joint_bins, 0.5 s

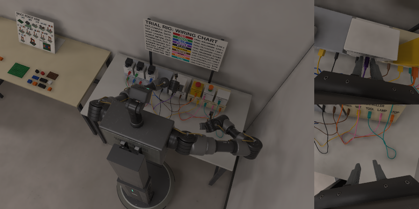R joints 59 70 -87 131 -54 -35 112, 392 -342 211, 34 16 -93, 42 -91 0, 36. L joints 48 -6 -53 59 -37 -71 89, 650 -36 173, 50 0 -87, 0 -100 0, 21. Torso joints 928. Base. Camera -400 -306 1874, 44 19 -88, 37 -93 -1

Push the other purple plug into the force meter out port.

128 128 128 128 128 128 128 83 126 129 129 132 126 125 129 0 128 128 128 128
